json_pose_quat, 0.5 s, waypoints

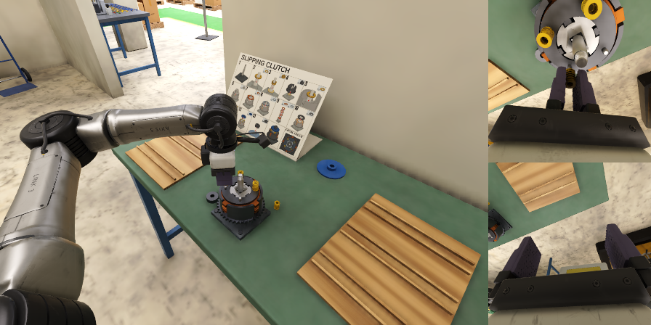R 534 1 392, 0 0 -100, 0 -100 0, 94. L 383 466 149, 0 0 -100, -44 -90 0, 14. Base. Camera 204 72 569, 39 65 -65, 86 -52 0
{"right": {"position": [0.534, 0.001, 0.392], "rotation": [0.000, -1.000, 0.000, 0.000], "gripper": 0.094}, "left": {"position": [0.383, 0.466, 0.149], "rotation": [0.002, 0.974, -0.228, 0.001], "gripper": 0.014}, "base": [0.000, 0.000, 0.000]}

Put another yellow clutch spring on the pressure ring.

{"left": {"position": [0.383, 0.466, 0.132], "gripper": 0.007}}
